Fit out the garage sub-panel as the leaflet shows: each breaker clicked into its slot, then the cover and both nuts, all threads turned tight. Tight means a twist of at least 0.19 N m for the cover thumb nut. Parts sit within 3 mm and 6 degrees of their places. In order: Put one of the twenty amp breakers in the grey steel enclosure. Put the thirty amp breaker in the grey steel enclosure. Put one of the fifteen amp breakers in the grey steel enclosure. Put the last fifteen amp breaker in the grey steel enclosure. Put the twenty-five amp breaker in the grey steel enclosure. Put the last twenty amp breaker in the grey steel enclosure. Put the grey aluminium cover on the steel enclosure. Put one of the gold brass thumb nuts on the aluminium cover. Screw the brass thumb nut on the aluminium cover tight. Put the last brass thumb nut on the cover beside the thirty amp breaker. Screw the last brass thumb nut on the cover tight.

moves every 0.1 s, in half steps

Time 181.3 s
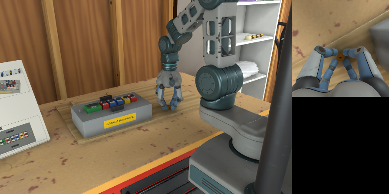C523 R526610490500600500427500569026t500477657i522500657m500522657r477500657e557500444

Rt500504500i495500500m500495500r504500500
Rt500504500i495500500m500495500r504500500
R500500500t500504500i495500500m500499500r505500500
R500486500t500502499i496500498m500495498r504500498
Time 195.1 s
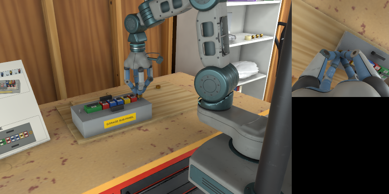C523 R495589483500600500406500466005t500488657i513500658m500513658r487500658e550501443

R500502500500388500500
R500502500500388500500
R500502500500388500500
R500502500500388500500
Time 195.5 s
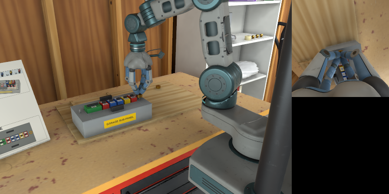C523 R495589483500600500462500408005t500488657i513500658m500513658r487500658e552501446

R502502501500390500500
R502502501500410500500
R500504500500436500500
R498510499500466500500
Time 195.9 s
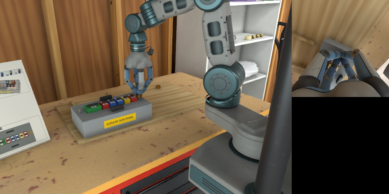C523 R495589483500600500527500404005t500488657i513500658m500513658r487500658e554501448

R500516500500492500500
R502514501500522500500
R502512501500550500500i498500499m500499499
R500512500500582500500m500499500
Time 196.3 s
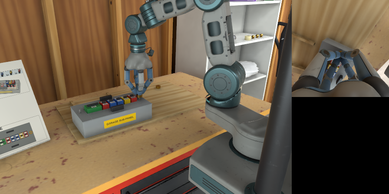C523 R496590483500600500516500401005t500488657i512500657m500512657r487500658e553501448

R500512500500608500500i498500500m500498500
R500512500500618500500
R500512500500620500500m500498500
R497512501500620500500i498500500
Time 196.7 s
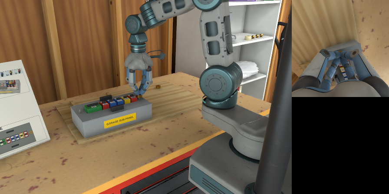C523 R496590483500600500439500421004t500488657i512500658m500512658r487500658e552501445

R497512501500622500500
R499512502500622500500
R499512502500620500500i500500499m500501500
R499512502500620500500
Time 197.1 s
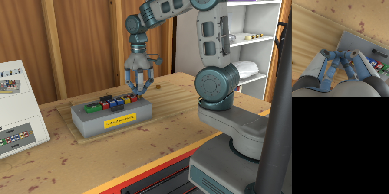C523 R496590483500600500400500496004t500488657i512500658m500511658r487500658e549501442

R499512502500620500500
R497512501500620500500
R497512501500620500500t500500501
R497512501500620500500i499500500m500501501
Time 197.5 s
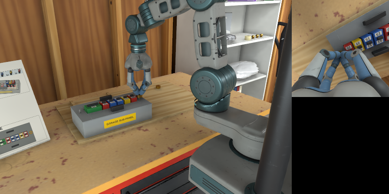C523 R496590483500600500432500573004t500488657i512500657m500511657r487500658e547500439

R497512501500620500500
R497512501500622500500t500500501i499500500
R497512501500622500500
R497512501500620500500t500499501
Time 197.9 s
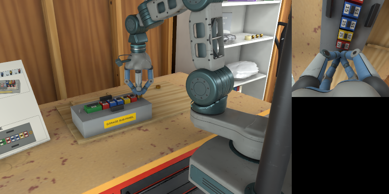C523 R496590483500600500513500599004t500489658i513500658m500512658r487500658e543500436

R499512502500620500500
R499512502501620498500t500498500
R499514502501620498500m500499500
R499512502503620499500t500497500
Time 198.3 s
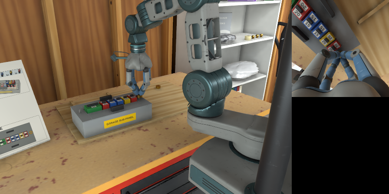C523 R496590483500600500584500555004t500488657i512500657m500511657r487500658e540501433

R499512502502620501500
R499512502500620500500
R498512499500616500500t500501500m500501500
R498512499500596500500t500502500m500502501
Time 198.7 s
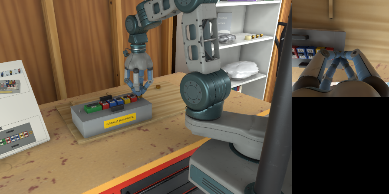C523 R496590483500600500596500472005t500486658i513500658m500510657r486500658e537501430

R497512498500572500500m500503502
R498510499500540500500m500504503r504500499
Rm500505503r505500498
Rm500505504r503500499
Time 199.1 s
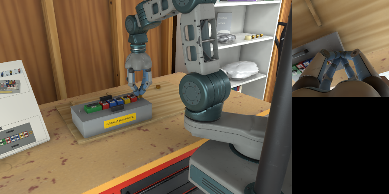C523 R496590483500600500582500443004t500488658i513500658m500511657r487500659e536501430

Rm500506504r502500499
hold
R498504499m500507504
R498498499500498500500m500508503
R499498497500478500500
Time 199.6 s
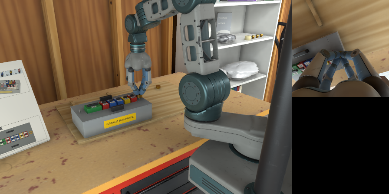C523 R495590483500600500582500443006t500488658i513500658m500513659r487500658e537501429

R501500498500452500500m500502499
R502502501500420500500m500496498
R500504500500396500500m500495498
R500502500500386500500m500495498
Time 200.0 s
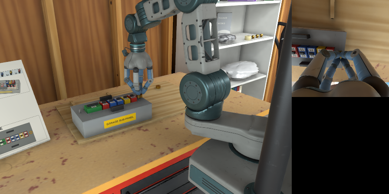C523 R495589483500600501600500494008t500488658i513500658m500515659r487500658e538501430

R500502500500384500500
R500502500498382499500
R500502500498382499500
R500502500499382502500
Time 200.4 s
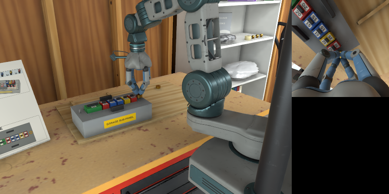C523 R495589483501600500569499572006t500488658i513500658m500513658r487500658e541500433

R502504501499384502500
R502504501500384500500
R500504500500384500500
R500502500498382499500
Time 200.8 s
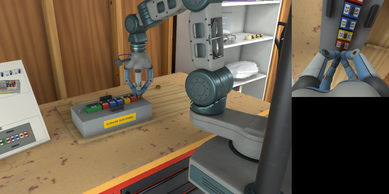C523 R495589483500600500490500599006t500488658i513500658m500513658r487500658e544500436

R500502500498382499500
R500502500500384500500
R500502500500384500500
R500502500500382500500
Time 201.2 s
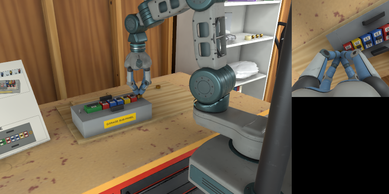C523 R495589483500600500418500557006t500488658i513500658m500513658r487500658e547500439

R500504500500382500500
R500504500500384500500
R500502500500384500500
R500502500500382500500
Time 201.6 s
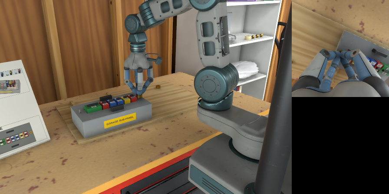C523 R495589483500600500404500474006t500488658i513500658m500513658r487500658e550501443

R500502500500382500500
R500502500500384500500
R502502501500384500500
R502502501500384500500
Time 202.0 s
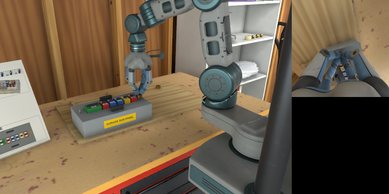C523 R495589483500600500448500415006t500488658i513500658m500513658r487500658e552501446

R500502500500386500500
R500502500500406500500
R500504500500432500500
R500510500500464500500
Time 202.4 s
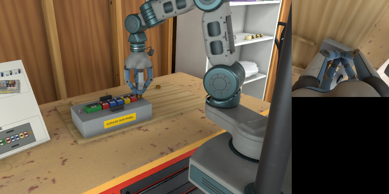C523 R495589483500600500525500403006t500488658i513500658m500513658r487500658e553501448

R500516500500492500500
R500514500500524500500
R499512502500552500500m500499500
R499512502500582500500m500500501
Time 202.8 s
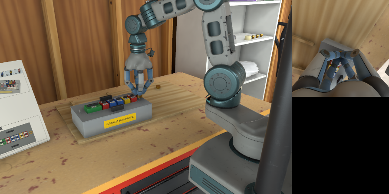C523 R496590483500600500519500402005t500488658i513500658m500511657r487500658e553501448

R499512502502606501500
R499512502502618501500m500500502
R499512502500622500500
R499512502501622498500t500502499m500502503
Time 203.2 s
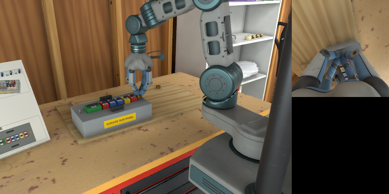C523 R496590483499600500446500416004t500487658i513500658m500511657r487500658e552501445

R499512502499620497500t500503499
R501512503500620500500t500504498m500504502
R501514503500620500500t500506497m500505501
R501514503499620497500t500506497m500506501
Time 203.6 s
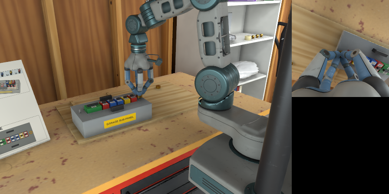C523 R495590483499600500401499487004t500487658i513500658m500511658r487500658e550500442

R499512502499620497500t500507496m500507501
R499512502501622498500
R499512502500622500500
R498510503500620500500t500500501m500499502r502500499
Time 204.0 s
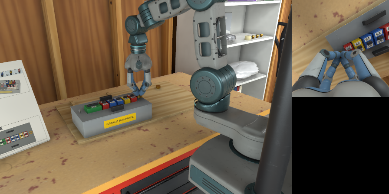C523 R496590483500600500426500567005t500489657i513500658m500513656r487500658e547500439

R498510503500620500500m500494500r503500498
R499510502500620500500m500492499
R500512500500620500500m500495500r502500499
R500512500498620499500t500503498m500500501r501500499
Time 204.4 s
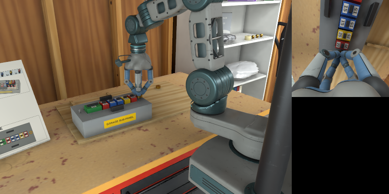C523 R496590483500600501514499599003t500487659i513500658m500509657r487500658e543500436

R498512499498620499500t500505497m500502500
R498512499500622500500t500506496m500504501r501500500
R501512498500622500500t500507496m500506501
R500512500500620500500t500507496m500507502
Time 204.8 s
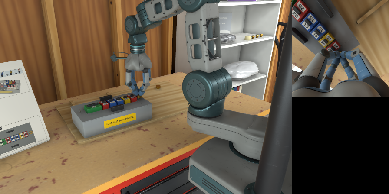C523 R495590483500600500585500552004t500488657i513500658m500511657r487500658e540501433

R500512500500620500500t500507496
R500510500500620500500m500507504r503500499
R502510501500616500500m500505504r504500498
R503510499500596500500t500499501m500499501r502500499
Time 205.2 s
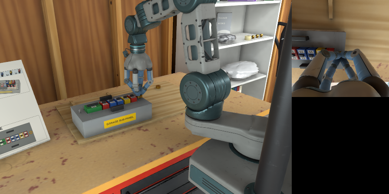C523 R495590483500600500595500470002t500490656i513500658m500512657r487500658e537501431

R501512498500570500500m500499502r502500499
R498512499500540500500m500499502
R498512499t500498502
Rt500499501m500501502
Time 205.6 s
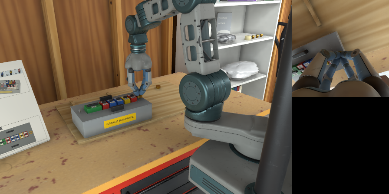C523 R496590483500600500581500441002t500489657i513500658m500510658r487500658e536501430

Rm500503501
R497512501m500504501
R498506499m500506501
R498498499500498500500t500498500m500506501
R501498498500478500500m500504501
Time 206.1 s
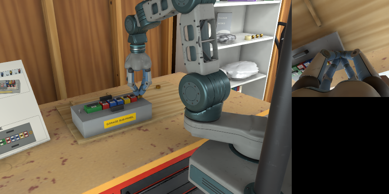C523 R495590483500600500581499442007t500488658i513500658m500514658r487500658e536501430

R500500500502452501500t500500499m500501500
R502502501500420500500t500501500m500497499
R500502500500396500500
R500502500499384502500
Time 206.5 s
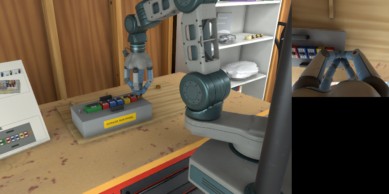C523 R495590483500600501600500492006t500488657i513500658m500514658r487500658e538501430

R500502500500382500500m500498500
R500502500500382500500
R500502500498382499500
R500502500498382499500
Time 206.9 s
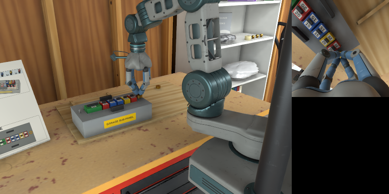C523 R495589483500600500570500571005t500488658i513500658m500513658r487500658e541500433

R500504500500382500500
R500504500500382500500
R502502501500384500500
R500502500498384499500
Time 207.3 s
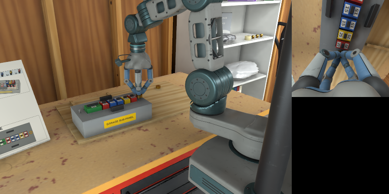C523 R495589483500600501491499600005t500488658i513500658m500513658r487500658e544500436

R500502500498382499500
R500502500500382500500
R502504501499382502500
R500504500498382499500
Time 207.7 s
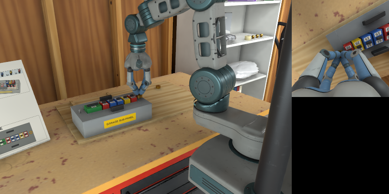C523 R496590483500600500418500557005t500488658i513500658m500513658r487500658e547500439

R500502500500384500500
R500502500500384500500
R500502500500382500500
R500502500500382500500
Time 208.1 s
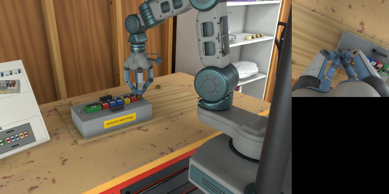C523 R495590483500600500403500474005t500488658i513500658m500513658r487500658e550501443

R500502500500382500500
R500502500500382500500
R500504500500382500500
R500504500500384500500
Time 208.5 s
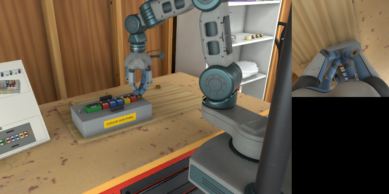C523 R495590483500600500458500409005t500488658i513500658m500513658r487500658e552501446

R500502500500388500500
R502502501500406500500
R502504501500432500500
R500510500500464500500
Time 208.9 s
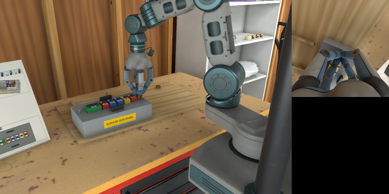C523 R496590483500600500525500403005t500488658i513500658m500513658r487500658e553501448

R500514500500492500500
R500514500500522500500
R499512502500552500500
R499512502500584500500
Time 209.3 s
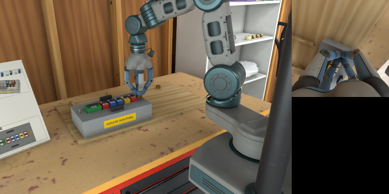C523 R496590483500600500513500401004t500488658i513500658m500511657r487500658e553501448

R499512502500606500500
R499512502500618500500
R499512502501620498500m500501501
R499512502501620498500
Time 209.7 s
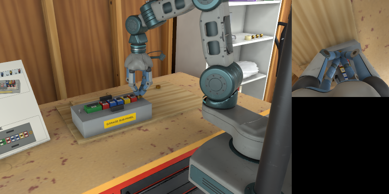C523 R496590483500600499438499422004t500488658i513500658m500511657r487500658e552501446

R499512502501622498500m500502502
R499512502501622498500
R499512502501620498500m500503503
R501512503500620500500m500504503
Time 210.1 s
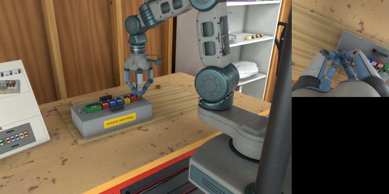C523 R495590483500600500400500497004t500487658i513500658m500510657r487500658e549501443

R501512503500622500500t500503499m500505503
R501514503499622497500t500504498m500506503
R501514503499620497500t500505498m500508503
R502514501498620499500t500506497m500509503
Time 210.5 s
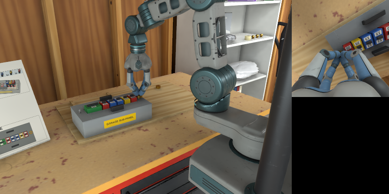C523 R495590483500600500433500575004t500487658i513500658m500510657r487500658e546500439

R502514501500622500500t500507497m500510503
R499512502500622500500
R499512502498620499500
R501512503498620499500
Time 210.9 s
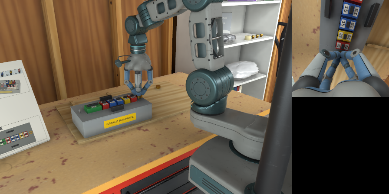C523 R495591483500600500514500599004t500489658i513500658m500512657r487500658e543500436

R501512503500620500500
R501512503500622500500
R502512501500622500500
R502512501500620500500t500499500m500498502
